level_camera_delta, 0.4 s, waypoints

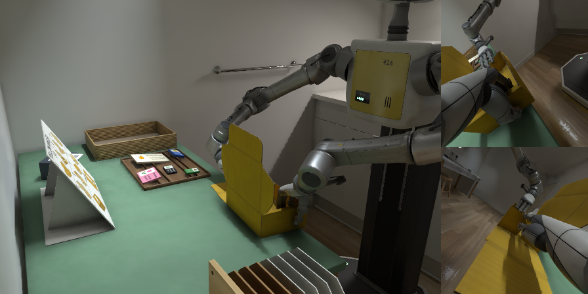R 78 597 1207, 19 90 -40, 38 -44 -81, 40, tips 31 105 101, 29 156 103, 4 166 110, -19 156 105. L 217 563 966, 0 100 0, 37 0 -93, 20, tips 16 -35 132, 25 -70 135, 6 -72 135, -11 -73 131. Base. Camera 1396, 0 33 95, 100 0 0

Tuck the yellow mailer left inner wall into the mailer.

R501516505507500502485t500500500i508482516m500500500r493489511 L500499497500500500480t500489497i499511497m500505499r500503499 B500500500
